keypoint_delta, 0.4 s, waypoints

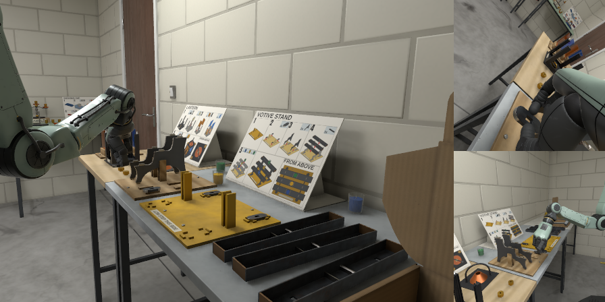R -351 252 1095, 18 98 12, -51 -1 86, 8, tips 22 36 129, 24 75 131, 8 52 78, -14 50 70. Base. Camera 329, 0 18 98, 100 -1 0

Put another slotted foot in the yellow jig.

R522520412492500503500500489t501511496i502489495m500502498r500501498 B501500500
